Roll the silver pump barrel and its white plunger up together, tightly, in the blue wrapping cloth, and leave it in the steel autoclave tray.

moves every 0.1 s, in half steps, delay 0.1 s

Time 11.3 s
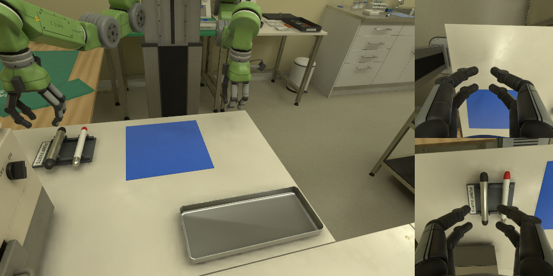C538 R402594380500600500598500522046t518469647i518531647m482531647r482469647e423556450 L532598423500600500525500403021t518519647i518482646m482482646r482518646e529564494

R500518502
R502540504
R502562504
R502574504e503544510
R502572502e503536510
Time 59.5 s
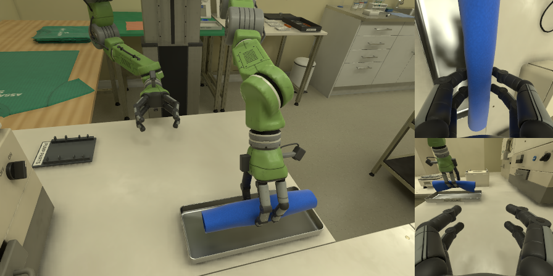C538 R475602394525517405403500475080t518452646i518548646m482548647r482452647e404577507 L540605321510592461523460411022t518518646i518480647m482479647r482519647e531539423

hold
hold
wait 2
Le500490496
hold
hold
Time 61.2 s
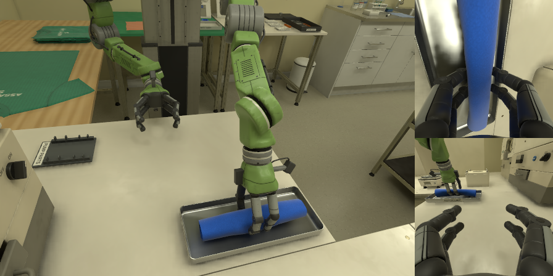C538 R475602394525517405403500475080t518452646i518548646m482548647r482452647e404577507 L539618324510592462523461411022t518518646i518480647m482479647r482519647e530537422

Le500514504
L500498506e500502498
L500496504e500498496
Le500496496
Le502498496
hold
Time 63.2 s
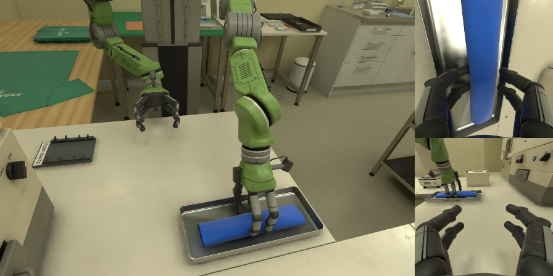C538 R475602394525517405403500475080t518452646i518548646m482548647r482452647e404577507 L538618326510593465523464410054t518535647i518465647m482465647r482535647e530543424

L500494506500500502500
L499476508
L499458510
L499446514
L499440518502500500500
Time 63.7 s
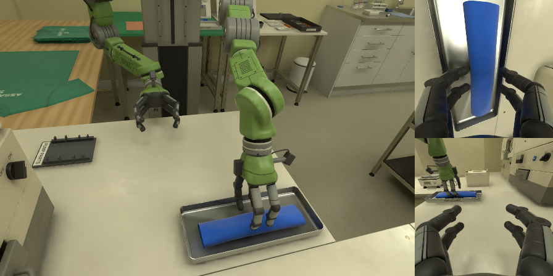C538 R475602394525517405403500475080t518452646i518548646m482548647r482452647e404577507 L538612327509593465524464410054t518535647i518465647m482465647r482535647e530546426

L502440528504500500500
L504442540506500502500
L512446561510500503500
L517448579516500503500
L520450589518500505500
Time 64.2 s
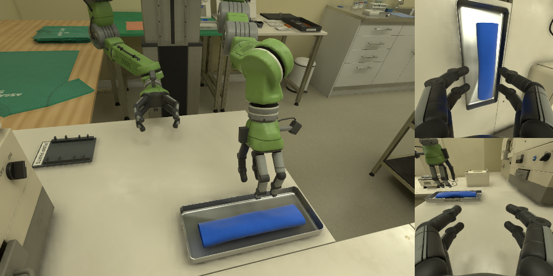C538 R475602394525517405403500475080t518452646i518548646m482548647r482452647e404577507 L539597338508595469524468408054t518535647i518465647m482465647r482535647e531550433

L519454585518500505500
L516464571516500503500
L513474551512500501500
L508486528508500501500
hold
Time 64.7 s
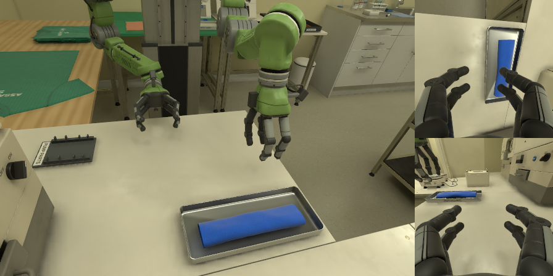C538 R475602394525517405403500475080t518452646i518548646m482548647r482452647e405577507 L543588356505598480524479405054t518535647i518465647m482465647r482535647e534551441

hold
L500500502
hold
hold
hold
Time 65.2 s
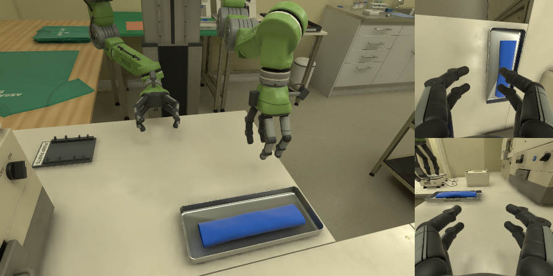C538 R475602394525517405403500475080t518452646i518548646m482548647r482452647e405577507 L543588356505598482524481405054t518535647i518465647m482465647r482535647e534550441

hold
hold
hold
hold
hold
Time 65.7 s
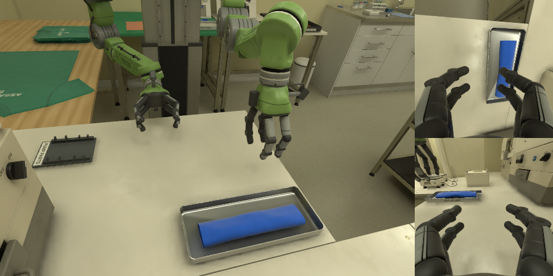C538 R475602394525517405403500475080t518452646i518548646m482548647r482452647e405577507 L543588356505598482524481405054t518535647i518465647m482465647r482535647e534550441

done
